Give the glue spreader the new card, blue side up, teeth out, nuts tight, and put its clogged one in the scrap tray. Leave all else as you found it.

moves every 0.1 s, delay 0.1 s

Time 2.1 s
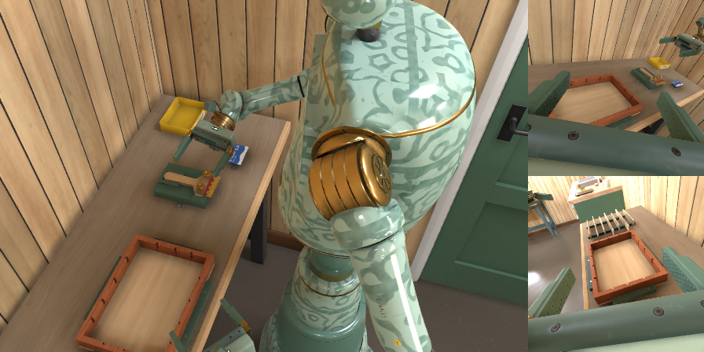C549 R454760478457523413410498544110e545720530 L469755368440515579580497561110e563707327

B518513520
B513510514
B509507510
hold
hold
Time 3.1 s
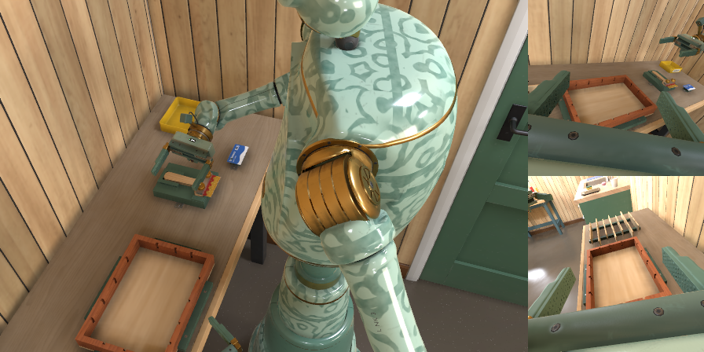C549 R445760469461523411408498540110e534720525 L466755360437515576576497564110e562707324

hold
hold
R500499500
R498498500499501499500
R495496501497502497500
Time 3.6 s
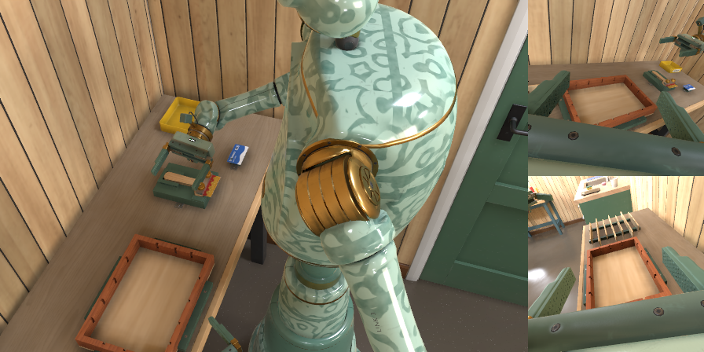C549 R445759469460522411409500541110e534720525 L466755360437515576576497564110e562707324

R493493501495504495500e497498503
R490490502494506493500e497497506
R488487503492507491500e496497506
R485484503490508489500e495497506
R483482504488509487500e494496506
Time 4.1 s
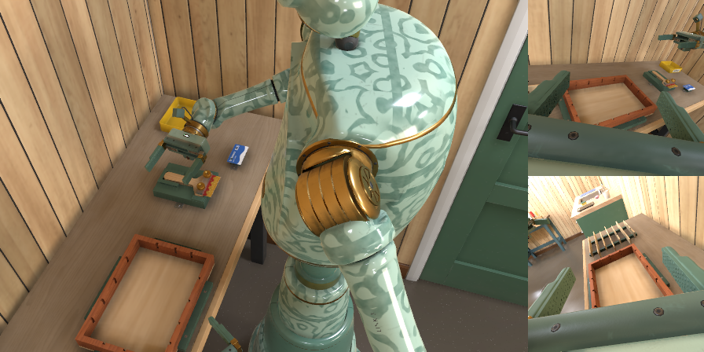C549 R439754470454517413415519549110e532719528 L466755360437515576576497564110e562707324

R481481505485510485500e493495507
R480480506483511483500e493494508
R479478508481511481500e493494508
R478477509478512479500e493493509
R477478511476513477500e492493510
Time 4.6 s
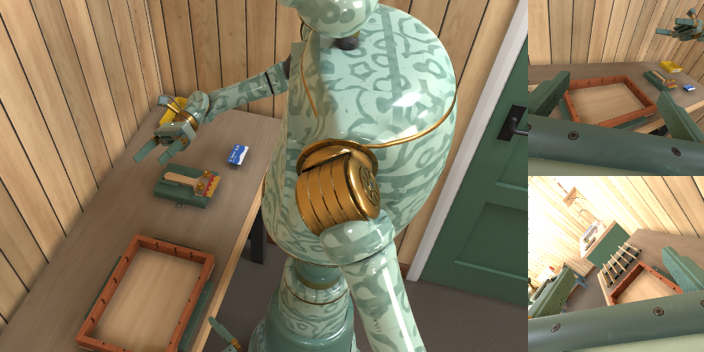C549 R428742473441507420439562550110e527715532 L466755360437515576576497564110e562707324

R477479513474513474500e492492510
R477480514472512472500e492491511
R477483516469513471500e491490511
R478485517467514469500e492489512
R480489519465514467500e492488512
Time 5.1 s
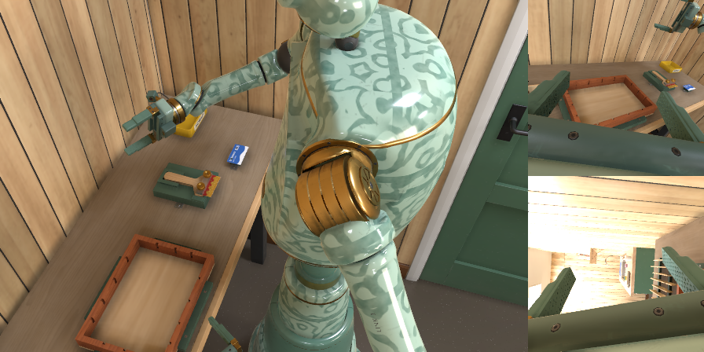C549 R415732481425503433493599512110e523710538 L466755360437515576576497564110e562707324

R482493520463515466500e493487512
R484497520462515465500e493486512
R486501521461516464500
R490506521461518464500
R494510520461520463500
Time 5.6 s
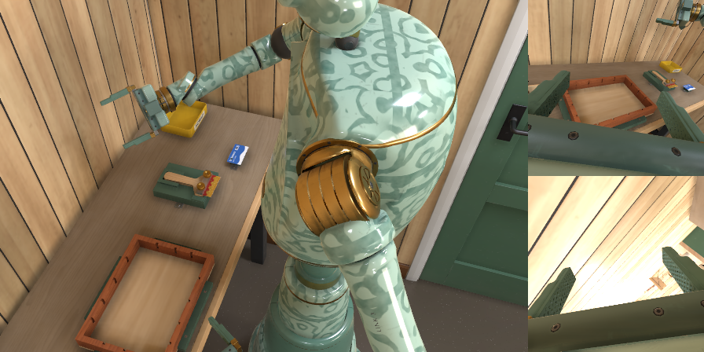C549 R407733493414519453548558435110e519702545 L466755360437515576576497564110e562707324

R498512519461521464500
R502514519462523464500e495484512
R507516518464524464500e495483512
R511516517467525465500e495483511
R516515514471527466500e496483510
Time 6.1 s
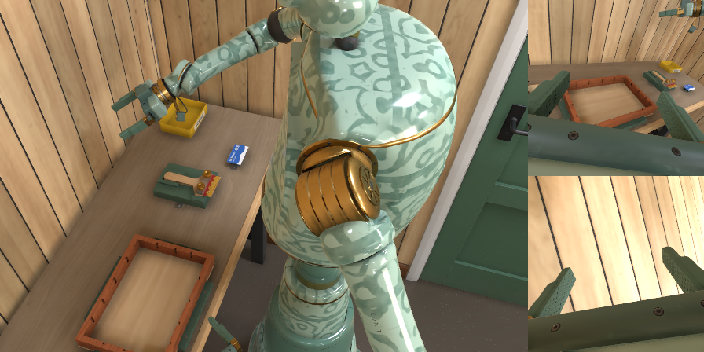C549 R409740502418547467527480406110e516694551 L466755360437515576576497564110e562707324

R521514512474528467500e496483510
R525511511477528468500e497484509
R529509510481527469500e497484509
R532505508485526471500e497484508
R534502507488526472500e498485507
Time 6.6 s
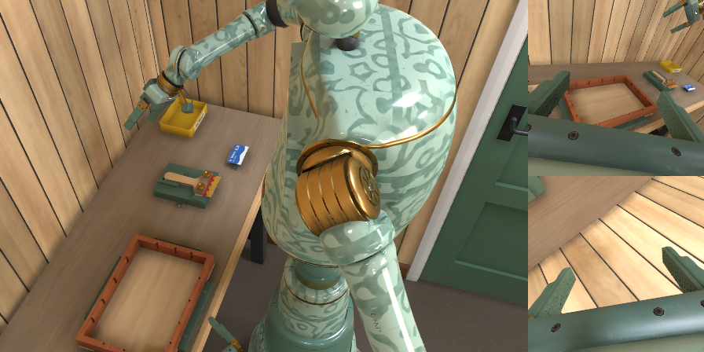C549 R425746508446581480451450429110e515685556 L466755360437515576576497564110e562707324

R534499507492524475500e498486506
R535498507495523477500
R534496507497521479500
R533494507498519480500
R531493507500517483500
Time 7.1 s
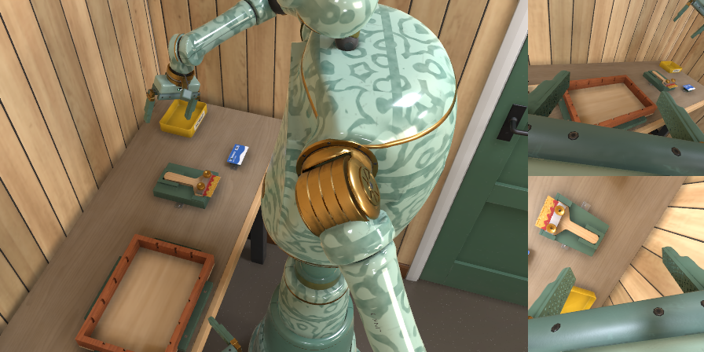C549 R442744512473596488414471457110e515678559 L466755360437515576576497564110e562707324

R528492506502515485500
R525492507503513487500
R522492506503511489500
R518493505503510491500
R515494505502508493500
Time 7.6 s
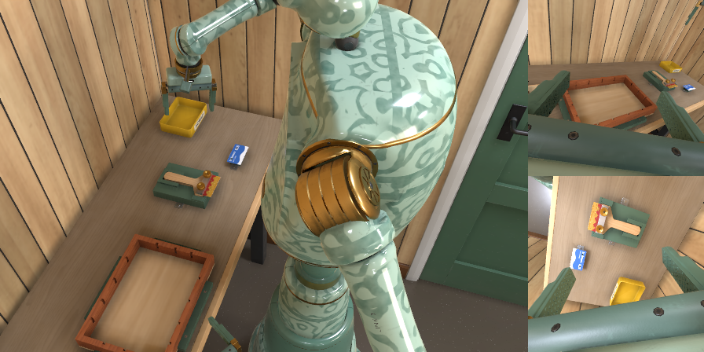C549 R455740516494600497403493479110e515674561 L466755360437515576576497564110e562707324

R512495504502506494500
R508496503502504496500
R504497501501502498500
R502498500
hold
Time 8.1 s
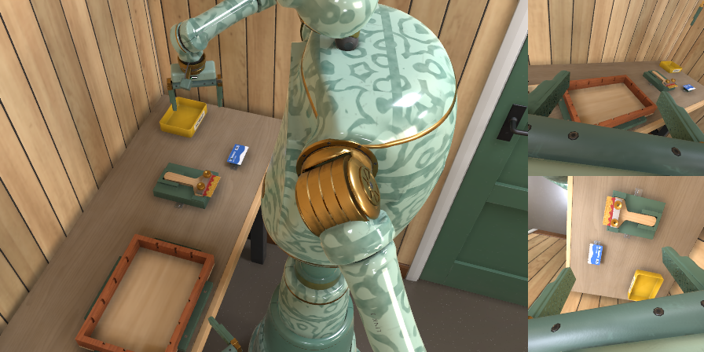C549 R459738517500600500401500485110e515673561 L466755360437515576576497564110e562707324

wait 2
R500501500 L500499500
R500502500
R500504500e500505500 Le502502499
R500506500e500507500
R500507500e500508500 Le503504497
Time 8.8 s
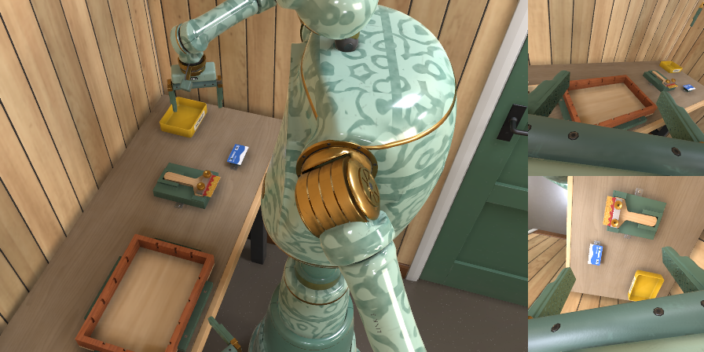C549 R459741517500600500401500485110e515674561 L466755360437515576576497564110e562708323

R500508500e499509500 Le504504496
R500511500e499511500 Le504506496
R500512500e499512500 L500499499e505507496
R501513501e500514500 Le505507496
R501515500e500515500 L501499500e505507495
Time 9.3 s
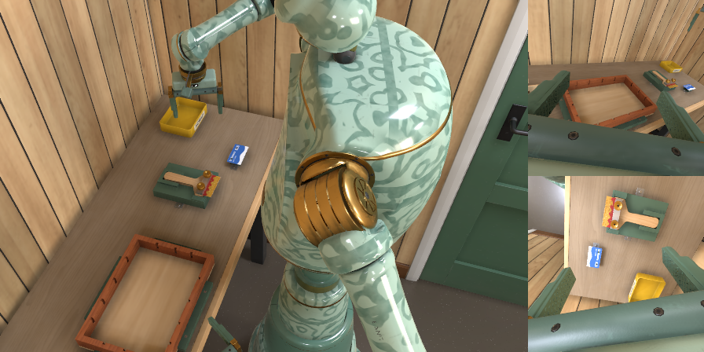C549 R459747517500600500401500485110e515681561 L466755360437515576576497564110e564711321

R500517500e499516500 Le505508494
R500518500e499518500 Le505509494
R500519500e499519500 Le505510495
R500520500e499519500 L500499500e505510495
R500521500e499520500 Le505510494
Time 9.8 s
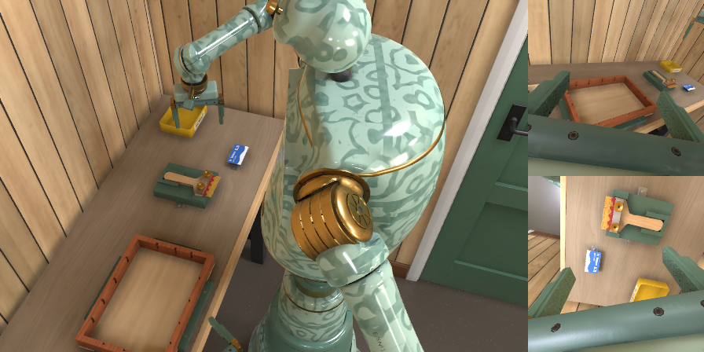C549 R459757517500600500401500485110e515690562 L466754360437515576576497564110e567716318

R501522500e499521500 Le505510494
R501522500e499521500 Le504510495
R500522500e499521500 L500499499e504509495
R500522500e499521500 Le504509495
R500521500e499520500 Le504510496
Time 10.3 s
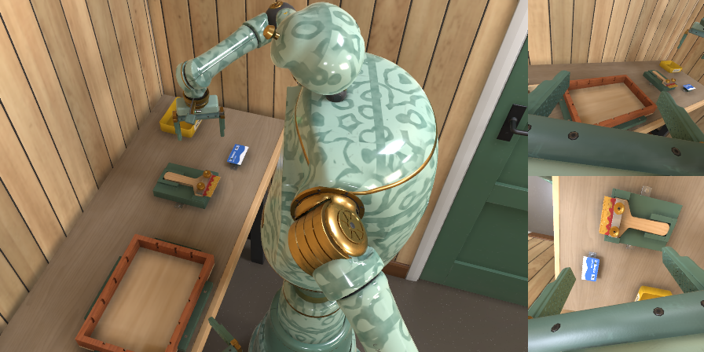C549 R459770517500600500401500485110e515702562 L466754360437515576576497564110e569721315

R500520500e499519500 Le503510496
R500520500e499520500 Le503510496
R500520500e499520501 Le503510497
R501520500e499519501 Le503510497
R500519500e499519501 Le503509497
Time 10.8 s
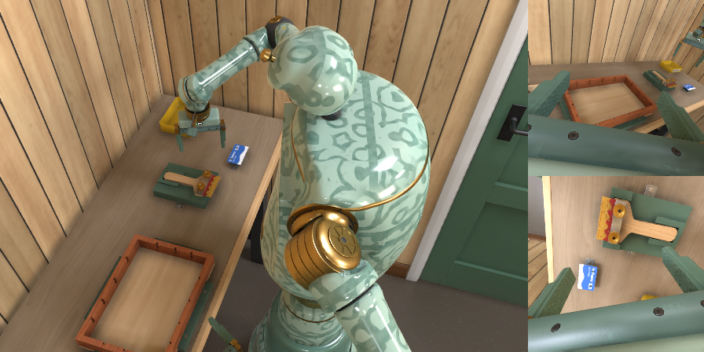C549 R459781517500600500401500485110e514712562 L466754360437515576576497564110e571726313

R500519500e498519501 L501500500e503509498
R500519500e498519501 L501500500500500500500e503510498
R500518500e499520501 L500500500e502511498
R500516500e499519501 Le502511499
R500515500e499517501 L500500500e502511500
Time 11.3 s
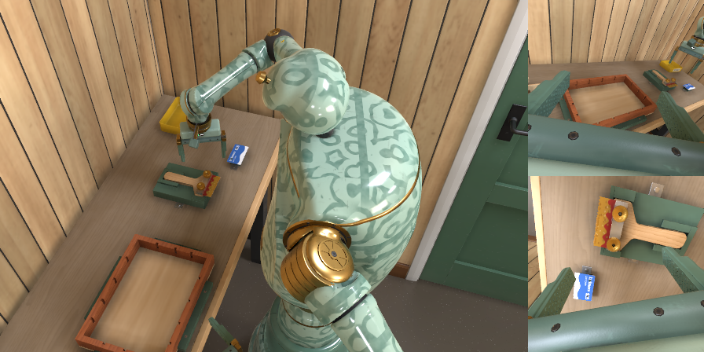C549 R459791517500600500401500485110e514723563 L466754360437515576576497564110e572731311

R501514500e498515501 Le502509500
R501513500e499513501 L500500500e501508500
R500511500e499511500 L500501500e501507500
R500509500e499509500 Le501506501
R500508500e499508500 Le501505501
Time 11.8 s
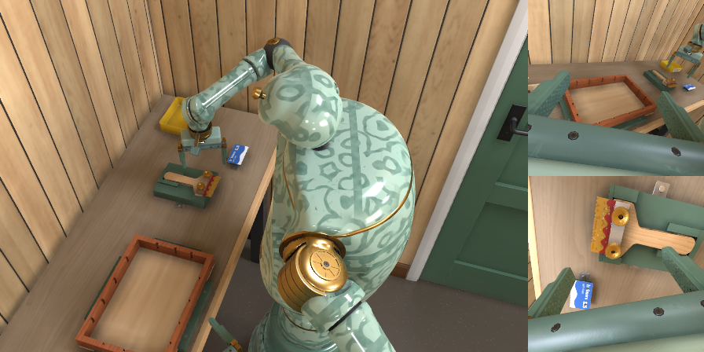C549 R459797517500600500401500485110e514729563 L466755360437515576576497564110e572735311

R500506500e499506500
R500504500
hold
hold
hold
R502510501500500500460
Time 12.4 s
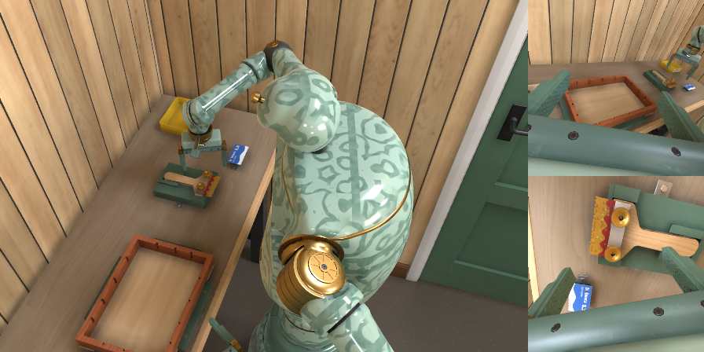C549 R459799517500600500401500485110e513731563 L466755360437515576576497564110e573736311

R503518501500500500460
R503520501500500500460
R502517501500500500460
R502515500
R501512500
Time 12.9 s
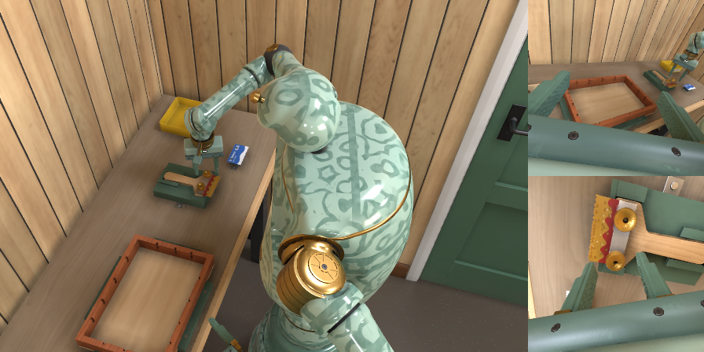C549 R460808518500600500401500485034e514734562 L466755360437515576576497564110e573736311

R500507500
R500502500
hold
R500499500501500500466
hold
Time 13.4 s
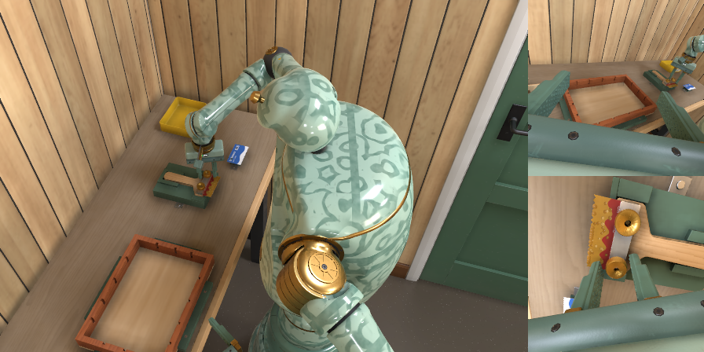C549 R460810517500600500401500485024e514735562 L466755360437515576576497564110e573736311

R500500500
hold
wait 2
R500500500500477500500
R500500500500454500500
R500500500500445500500
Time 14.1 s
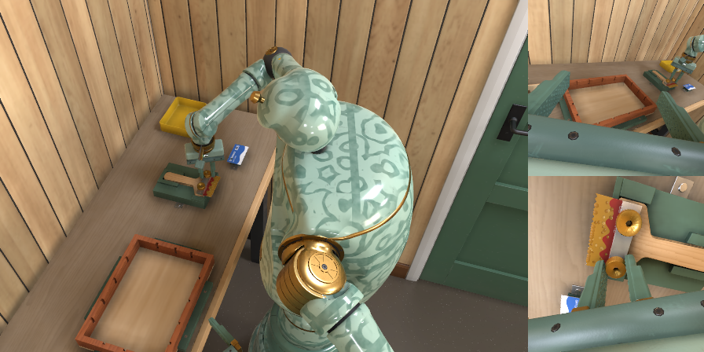C549 R460810518500600500407500462024e514735562 L466755360437515576576497564110e573736311

R500500500500445500500
R500500500500444499500
R500500500500444499500
R500500500500444499500
R500500500500444500500
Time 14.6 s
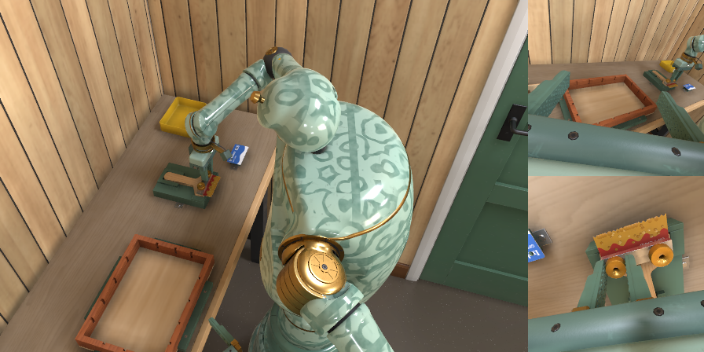C549 R460810517500600500485500401024e514735562 L466755360437515576576497564110e573736311

R500500500500444500500
R500500500500444499500
R500500500500444499500
R500500500500444499500
R500500500499445500500
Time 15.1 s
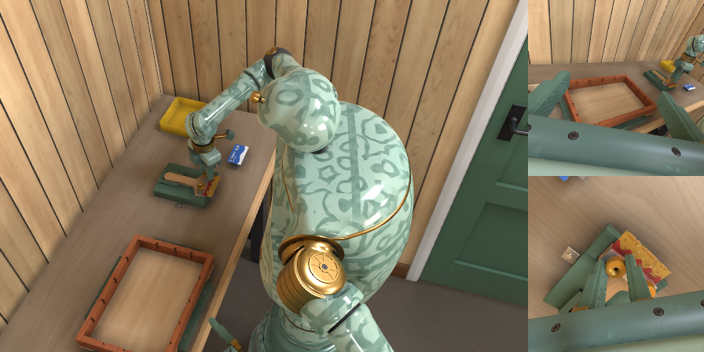C549 R460810517500600500578500438024e514736562 L466755360437515576576497564110e573736311

R500500500499445499500
R500500500500444499500
R500500500500444500500
R500500500500445500500
R500500500500445500500
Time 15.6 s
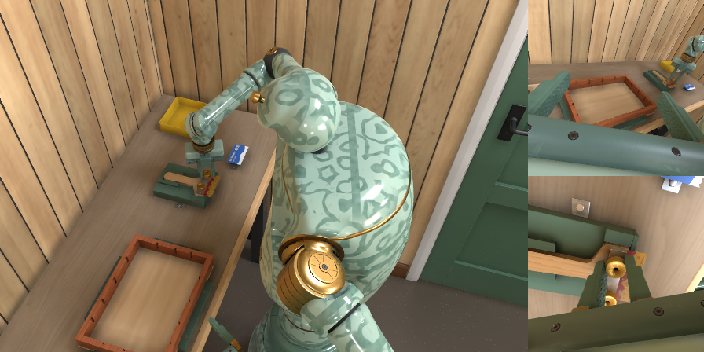C549 R460810517500600500593500536024e514736562 L466755360437515576576497564110e573736311

R500500500500444499500
R500500500500444499500
R500500500500444500500
R500500500500444500500
R500500500500445500500
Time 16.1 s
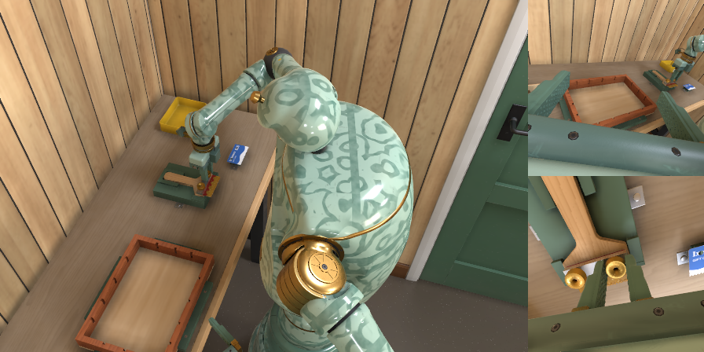C549 R460810517500600500516500599024e514736562 L466755360437515576576497564110e573736311

R500500500500445500500
R500500500500444500500
R500500500500447499510
R500500500500467499500
hold
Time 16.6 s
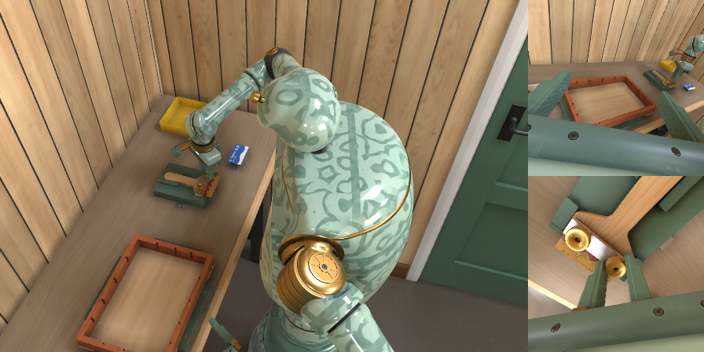C549 R460810517500600500427500568034e514736562 L466755360437515576576497564110e573736311

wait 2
R501499500500500500500
hold
R500500500
hold
R500500500500504500500
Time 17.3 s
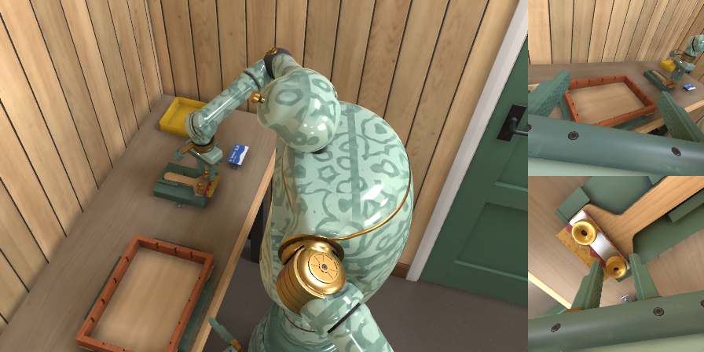C549 R460810517500600500424500565034e514736562 L466755360437515576576497564110e573736311

R500500500500523501500
R500500500500544501500
R501499500500554500500
R500499500500555500500
R500500500500555500500
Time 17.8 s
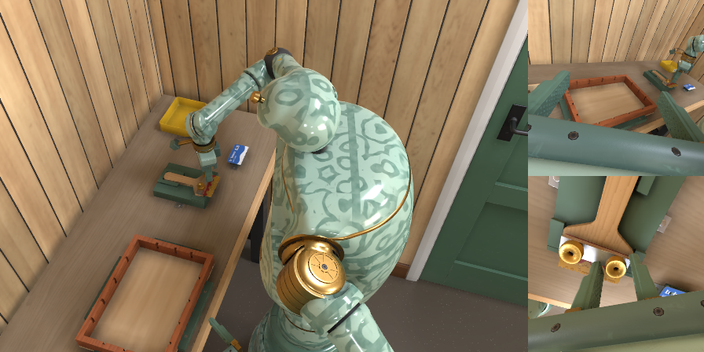C549 R460810518500600500499500600034e514736562 L466755360437515576576497564110e573736311

R500500500500556500500
R500500500501556500500
R500499500501555500500
R500500500500556500500
R500500500500556500500
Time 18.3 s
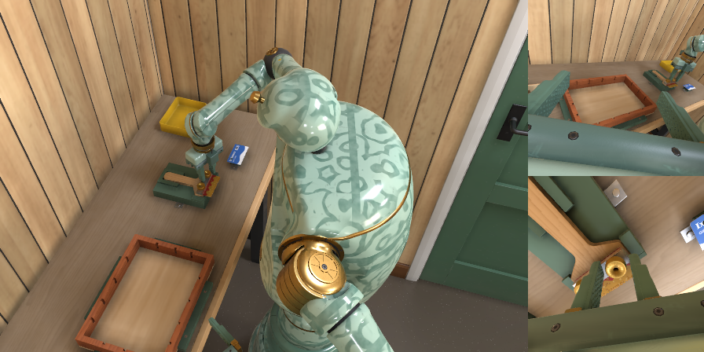C549 R460810517500600500580500560034e514736562 L466755360437515576576497564110e573736311

R501500500500556500500
R500499500500555500500
R500499500501555500500
R500500500501556500500
R500500500500555500500
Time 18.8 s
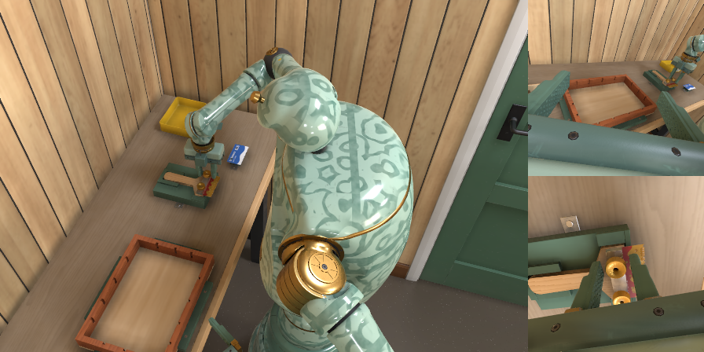C549 R460810517500600500592500460034e514736562 L466755360437515576576497564110e573736311

R500500500500555500500
R500500500500556500500
R501500500500555500500
R501500500501556500500
R500499500501556500500
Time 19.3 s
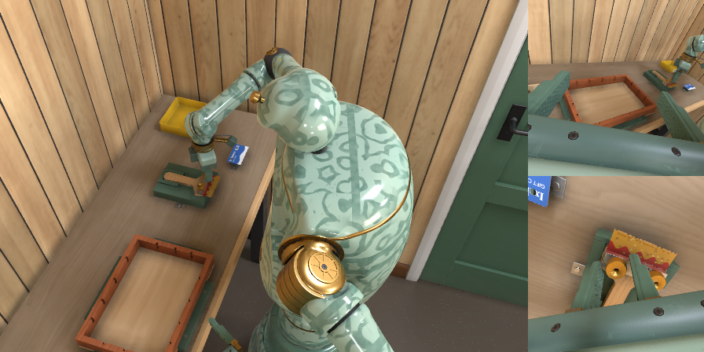C549 R460810517500600500501500400034e514736562 L466755360437515576576497564110e573736311

R500499500500555501500
R500500500500555501500
R500500500500556500500
R500500500500555500500
R500500500500556500500
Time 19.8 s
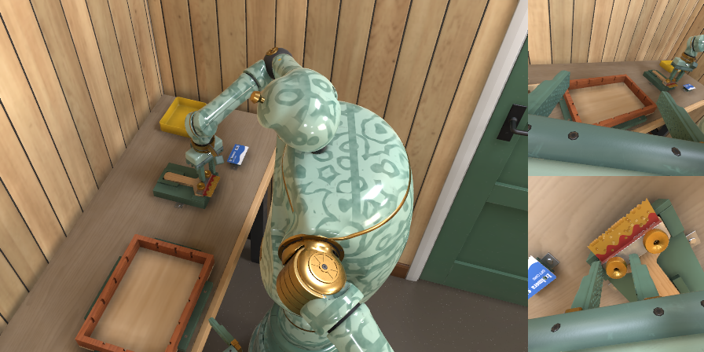C549 R460810518500600500420500440034e514736562 L466755360437515576576497564110e573736311

R501500500500552500500
R500499500500532500500
R500499500500511500500
hold
R500500500500500500466
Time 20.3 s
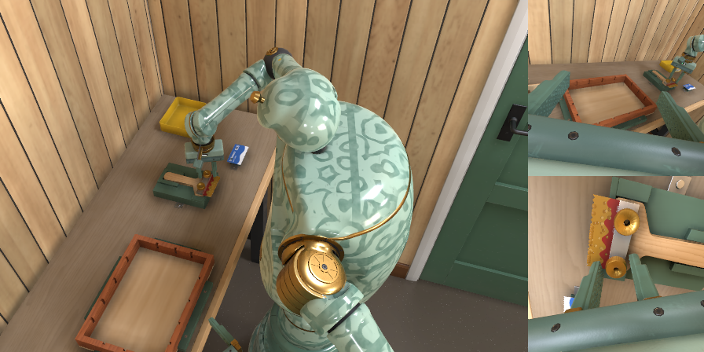C549 R460810518500600500401500486028e514736562 L466755360437515576576497564110e573736311

hold
hold
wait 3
R500500500500477500500
R500500500500453500500
R501500500500445500500
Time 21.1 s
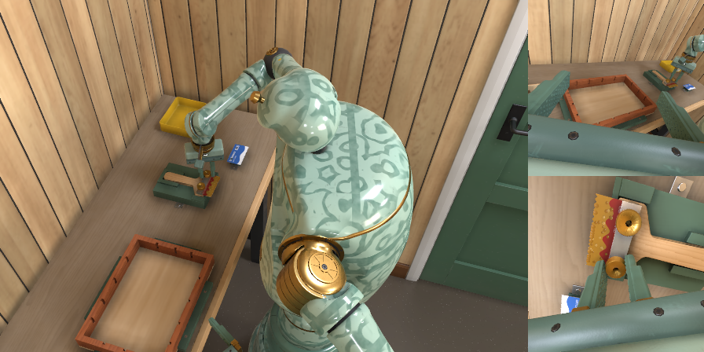C549 R460810518500600500412500453023e514736562 L466755360437515576576497564110e573736311

R501500500500445500500
R500500500500444500500
R500500500500444500500
R500500500499444500500
R500500500499444499500
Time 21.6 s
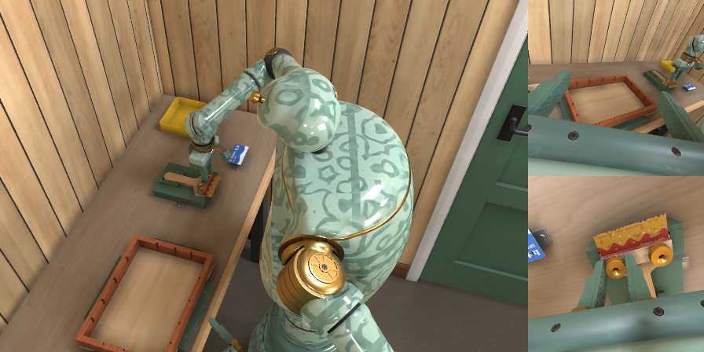C549 R460810517500600500485500401023e514736562 L466755360437515576576497564110e573736311

R500500500500444499500
R500500500500445500500
R500500500500445500500
R500500500500444500500
R500500500500444499500
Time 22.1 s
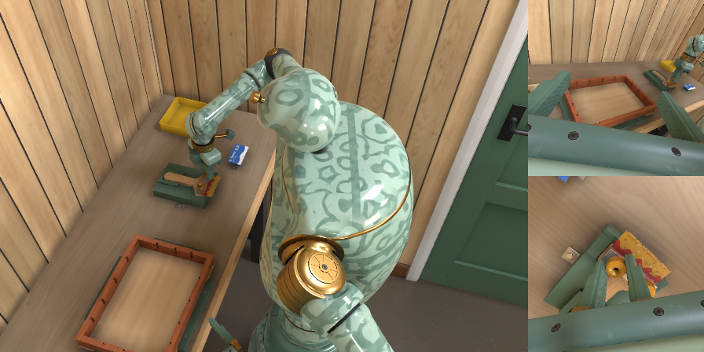C549 R460810517500600500578501437023e514736562 L466755360437515576576497564110e573736311

R500500500499444499500
R500500500499444499500
R500500500500445500500
R500500500500444500500
R500500500500444500500
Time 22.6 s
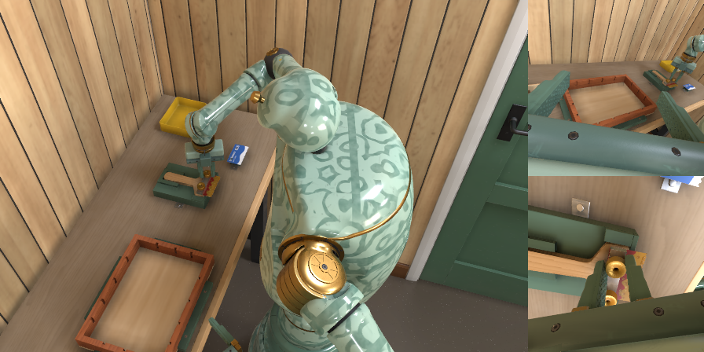C549 R460810517500600500589500546023e514736562 L466755360437515576576497564110e573736311

R500500500500444500500
R500500500500444499500
R500500500500444499500
R500500500500445500500
R500500500500444500500
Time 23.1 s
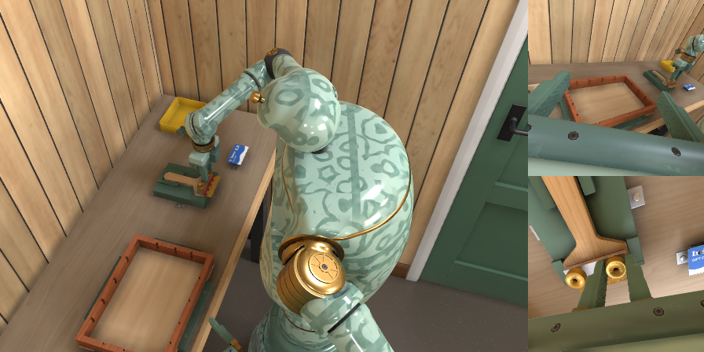C549 R460810517500600500516500599023e514736562 L466755360437515576576497564110e573736311

R500500500500444500500
R500500500500444500500
R500500500500449500510
R500500500500468500500
R500500500500488500500
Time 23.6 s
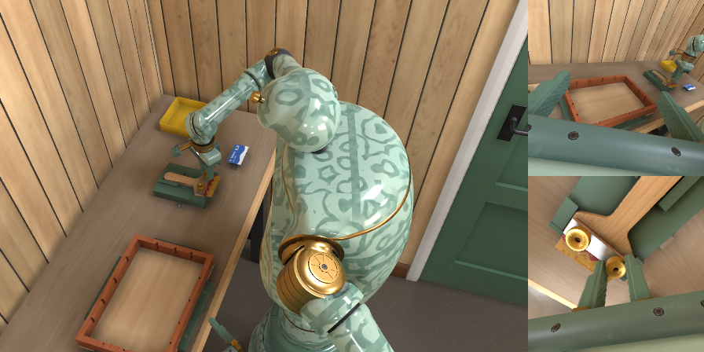C549 R460810518500600500427500568033e514736562 L466755360437515576576497564110e573736311

hold
hold
hold
R500499500500523500500
R500499500500546500500
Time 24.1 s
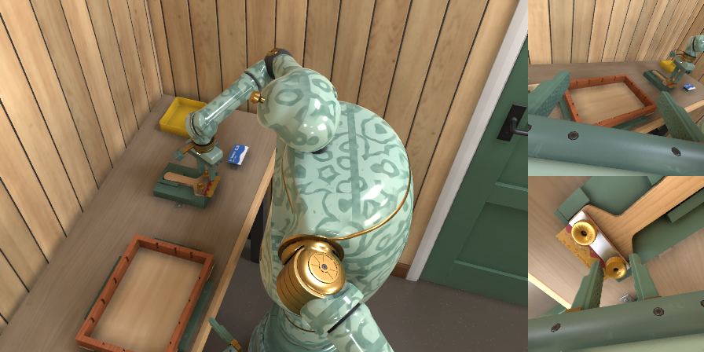C549 R460810517500600500433500574033e514736562 L466755360437515576576497564110e573736311

R500500500500555500500
R500500500500556500500
R501500500500556500500
R500499500500556500500
R500500500500556500500
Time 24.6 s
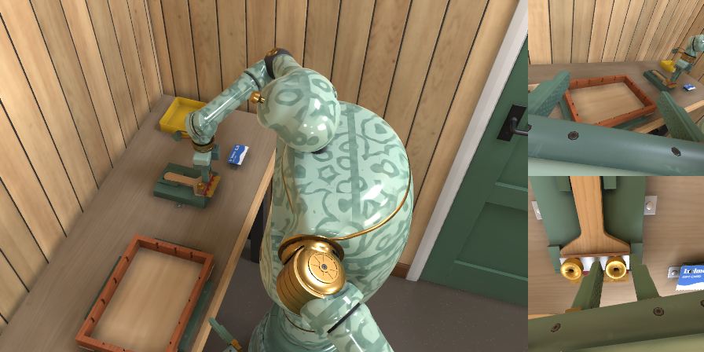C549 R460810517500600500530500595033e514736562 L466755360437515576576497564110e573736311

R500500500501555500500
R501500500501556500500e497497501
R500499500500556500500
R500499500500555500500
R500500500500555500500
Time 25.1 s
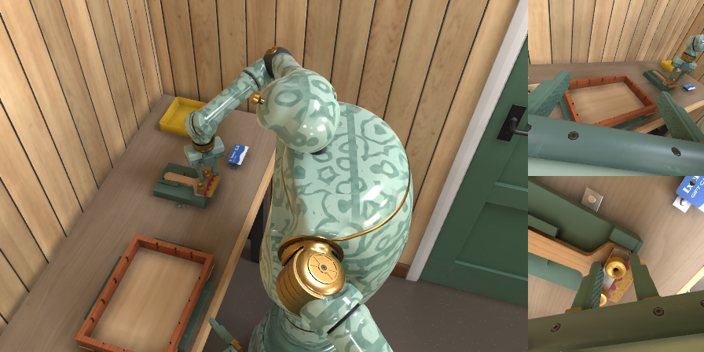C549 R460810518500600500599500512033e514735562 L466755360437515576576497564110e573736311

R500500499500556500500
R500500500500556500500
R500500500501555500500
R501500500501555500500
R500499499500555500500
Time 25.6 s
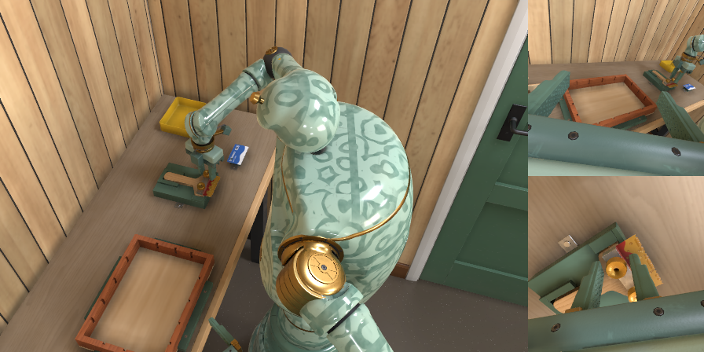C549 R460810517500600500568500427033e514735562 L466755360437515576576497564110e573736311

R500499500500556500500
R500500500500556500500
R500500500500555500500
R500500500500555500500
R500499500501555501500
